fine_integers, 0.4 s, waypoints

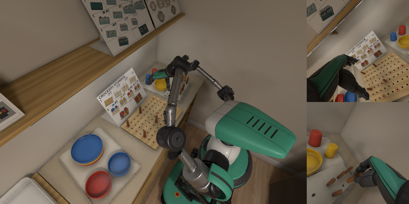R 506 -572 1079, 7 -12 -99, 52 -85 13, 5, tips 14 40 125, 21 56 125, 2 65 127, -10 40 66, -21 39 60. L 485 -59 1326, 0 0 -100, -100 0 0, 96, tips 15 12 123, 21 -106 124, 4 -106 125, -13 -107 122, -28 -104 102. Base. Camera 190 495 1895, 34 -56 -75, -83 -55 4
50588,-57188,107939,28989,8173,491,516,1448,3997,12478,2125,5551,12470,225,6476,12716,-987,4010,6623,-2127,3901,5981,48514,-5875,132580,-22199,22200,65,9600,1509,1200,12308,2109,-10566,12423,399,-10620,12529,-1253,-10689,12155,-2814,-10439,10221,0,0,0

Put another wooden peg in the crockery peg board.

53991,-48012,108388,28168,10731,658,0,1514,5483,11985,2079,5057,12302,420,5560,12400,-990,4012,6648,-2100,3902,6009,48518,-5836,132574,-22203,22207,60,9600,1508,1200,12308,2109,-10566,12423,398,-10621,12529,-1253,-10689,12154,-2814,-10439,10221,0,3,2
